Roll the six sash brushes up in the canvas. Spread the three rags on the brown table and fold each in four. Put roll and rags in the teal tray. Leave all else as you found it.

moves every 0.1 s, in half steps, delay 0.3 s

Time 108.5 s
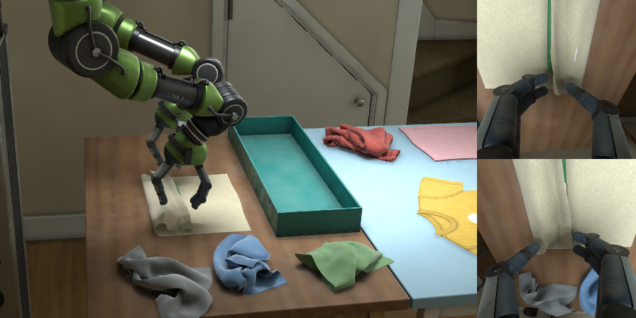C524 R472684611492600499598508519050t500466645i512533647m488533646e428592572 L462684663494600499402494481026t500522645i512479646m488479646e405592678

R500498500
hold
hold
R497500502502500499500t500496500i500505500m500504500 L506498499498500497500
R493500504504500500500t500487500i500513500m500513500 L515498498495500491500
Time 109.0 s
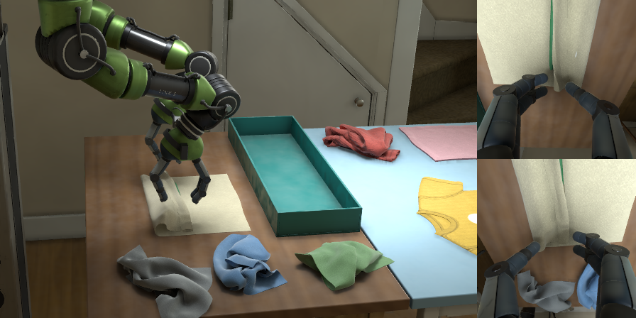C524 R472682611496600499598504519050t500466645i512533647m488533646e426592570 L462682663498600499402498481026t500522645i512479646m488479646e402592679

R491500508509500500500t500480500i500520500m500520500 L529498495490500487500
R490498510511500499500 L538498490487500482500
R491498512511500499500 L545498486485500481500
R491498512512500500500 L547498485484500479500
R489500513512500500500 L547500482485502481500
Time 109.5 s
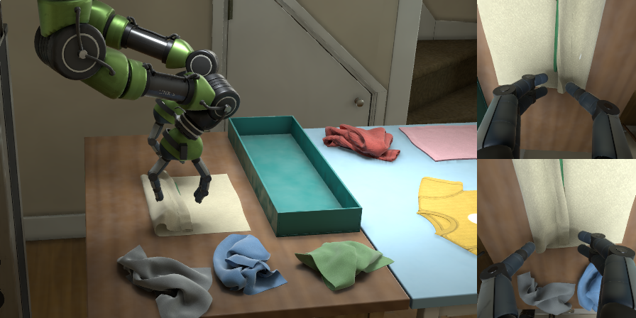C524 R471682612496600503598503519080t500451646i512548647m488548647e425592569 L465682662503600496402502481026t500522645i512479646m488479646e402592678

R488500511513500499500 L548502480484502479500
R488500511513500499500 L549504477484502479500
R488502511513500499500 L551506476482504480500
R489502513511500499500 L550508474483504482500
R490504515511500499500 L552510473483504482500
